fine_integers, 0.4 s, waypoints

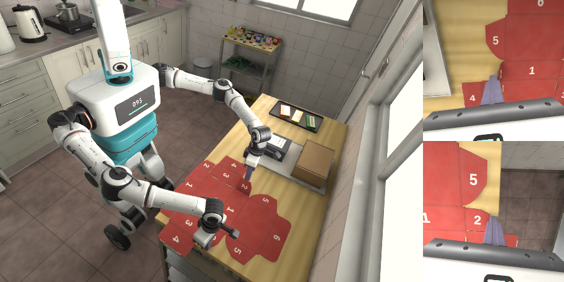R 622 -170 12, 0 -1 -100, -9 -100 1, 0. L 613 172 75, 0 -3 -100, 13 -99 3, 0. Base. Camera 782 -527 932, -35 64 -69, 84 54 8
62244,-17043,1209,31293,-1360,8,0,61307,17197,7544,31021,2071,-44,0,0,0,0

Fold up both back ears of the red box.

62253,-16713,1108,31343,-1380,-21,0,61446,11829,5381,29522,1960,-91,40,-2,0,-2
